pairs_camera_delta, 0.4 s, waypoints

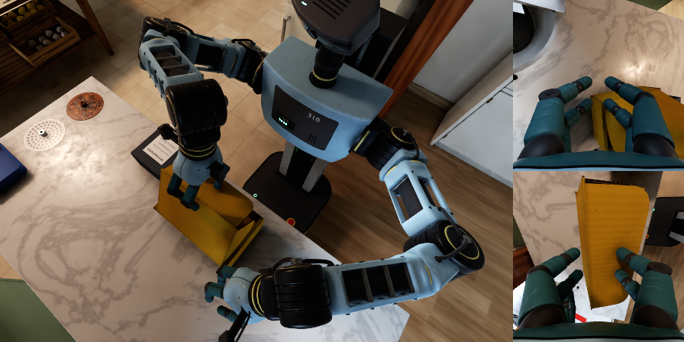R -116 38 532, -15 57 81, 59 -60 54, 48, tips 19 -32 131, 19 32 131, -19 33 131, -19 -32 131. L -65 240 500, -56 36 74, -65 -75 -12, 16, tips 18 16 131, 19 -16 131, -19 -16 131, -19 16 131. Base. Camera 1616, 3 -43 -90

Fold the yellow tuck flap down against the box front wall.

R: position x=-1 y=+1 z=+0 rotation rx=-0.1 ry=-0.1 rz=+0.1 grip=+1 thumb thumb_x=+0 thumb_y=+0 thumb_z=+0 index index_x=+0 index_y=+0 index_z=+0 middle middle_x=+0 middle_y=-2 middle_z=-1 ring ring_x=+0 ring_y=+0 ring_z=+0 | L: position x=-50 y=-3 z=+59 rotation rx=+17.8 ry=+7.1 rz=+1.5 grip=+1 index index_x=+0 index_y=+0 index_z=+0 middle middle_x=+0 middle_y=+0 middle_z=+0 ring ring_x=+0 ring_y=-1 ring_z=-1 | base forward=+0 left=+0 turn_left=+0.0
